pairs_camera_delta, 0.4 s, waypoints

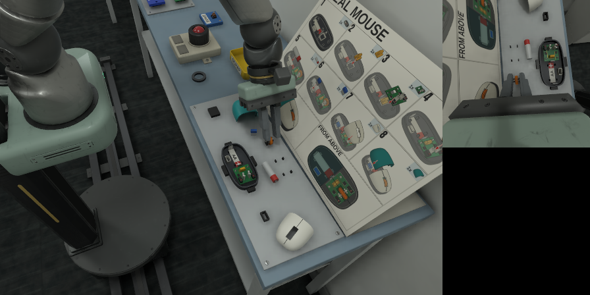R 111 -32 669, 17 88 44, -93 28 -22, 13. Camera 558, 1 -59 -80

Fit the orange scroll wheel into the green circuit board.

position x=+0 y=+5 z=+7
